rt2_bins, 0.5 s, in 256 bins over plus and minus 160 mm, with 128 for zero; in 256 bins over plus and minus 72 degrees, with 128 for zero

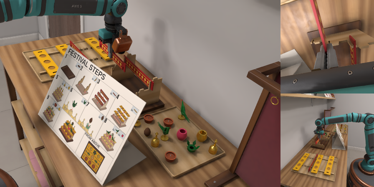R 699 381 914, 0 1 -100, 94 34 0, 3. Base. Camera 520 -745 1543, 23 78 -59, 97 -21 10

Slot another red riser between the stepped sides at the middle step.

0 155 57 114 128 128 127 254 128 128 128
